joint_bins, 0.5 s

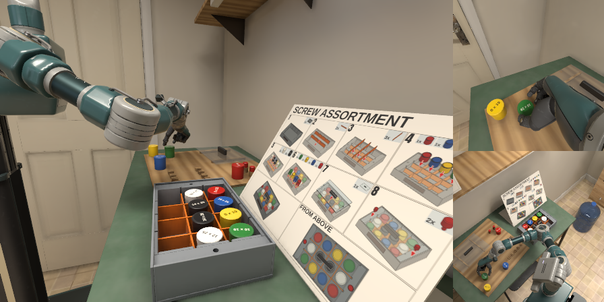R joints 58 39 -72 107 79 -48 32, 460 71 959, -38 43 -82, 78 63 -2, 29, tips 15 16 124, 15 77 125, 6 43 74, -10 40 66, -22 40 59. Torso joints 741. Base. Camera 284 -882 1162, 42 88 -25, 91 -42 3

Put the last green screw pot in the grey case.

124 128 127 126 126 132 125 89 129 126 128 128 131 128 128 128 128 128 128 128 128 128 128 128 128 128 128
